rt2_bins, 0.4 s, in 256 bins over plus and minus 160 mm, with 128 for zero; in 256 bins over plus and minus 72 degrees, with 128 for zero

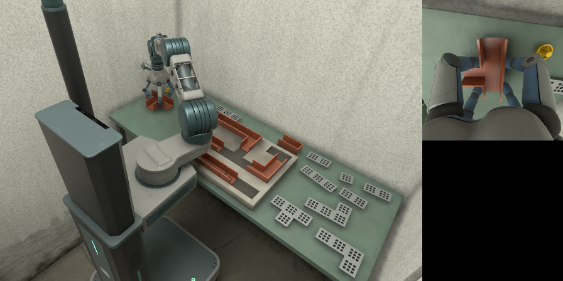R 458 409 49, -1 0 -100, 76 -65 0, 68, tips 0 -44 157, 42 0 157, 0 42 157, -44 0 157. Base. Camera -384 -527 857, 61 43 -66, 62 -78 6

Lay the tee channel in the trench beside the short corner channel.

0 120 79 170 128 128 165 171 128 128 128 128 128 128 128 129 129 128 128 128 128 128 128
